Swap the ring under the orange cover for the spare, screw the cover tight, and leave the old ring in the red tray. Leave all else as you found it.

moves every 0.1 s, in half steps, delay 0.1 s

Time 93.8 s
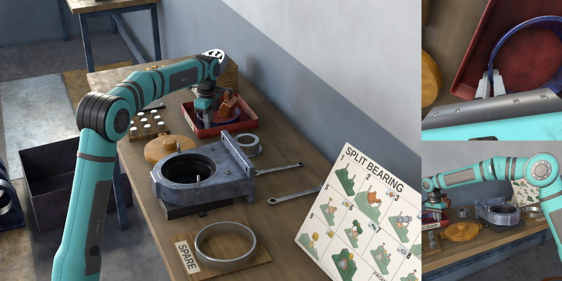C530 R487757723501600501548499588010

hold
R498484496
R498464496
R499430498
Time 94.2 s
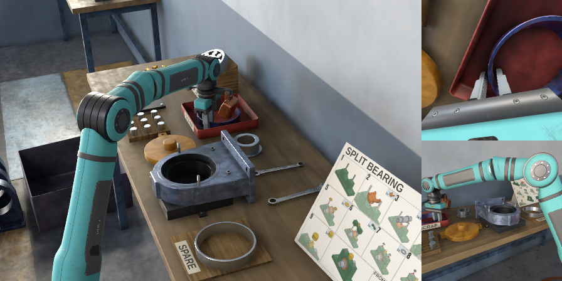C530 R487758724500600500548500588022

R501392497
R500364496
R501344493
R498356467500504500500
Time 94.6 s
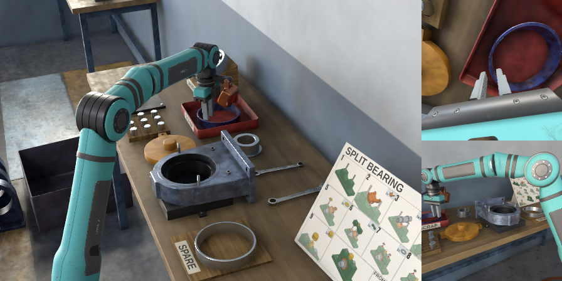C530 R487744724500600500548500588022

R496384427498510501500
R495424384500514500506
R493458354501518502500
R492480339500520500500
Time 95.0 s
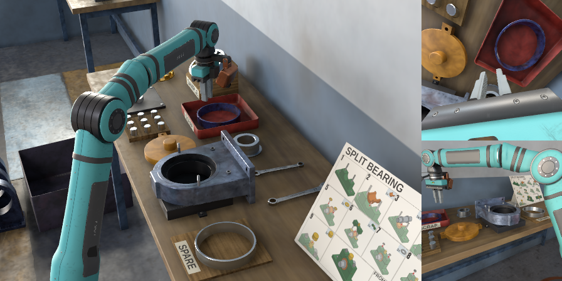C530 R486724715500600500552500586026

R492492334500520500500
R491498334500520500500
R491498334500520500500
R491498333498520501500
